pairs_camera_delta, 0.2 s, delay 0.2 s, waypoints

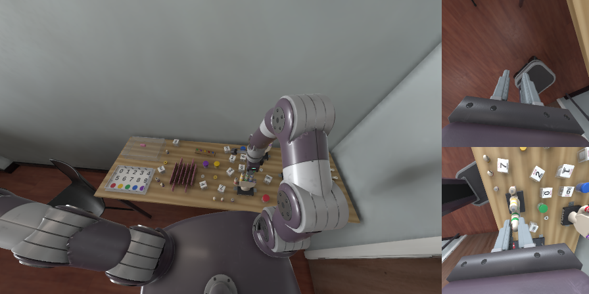R 142 118 735, 0 61 79, 8 -79 61, 16. L -506 408 667, 0 61 79, 78 -49 38, 26. Base. Camera 898, 0 -61 -79

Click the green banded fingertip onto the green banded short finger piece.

R: position x=+1 y=+5 z=+6 rotation rx=-0.1 ry=+0.2 rz=+0.0 grip=-16 | L: position x=+0 y=-1 z=+0 rotation rx=-0.2 ry=+0.0 rz=+0.0 | base forward=+0 left=+0 turn_left=+0.1
